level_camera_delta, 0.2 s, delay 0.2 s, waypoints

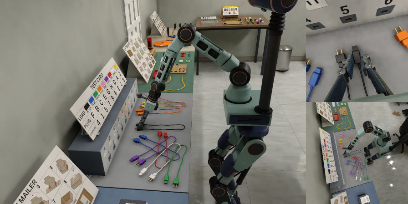R -134 942 1438, -43 90 3, 7 0 100, 20. Base. Camera 968, -3 48 87, 100 7 0

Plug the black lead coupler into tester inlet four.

R500480500500500499480 B500500500
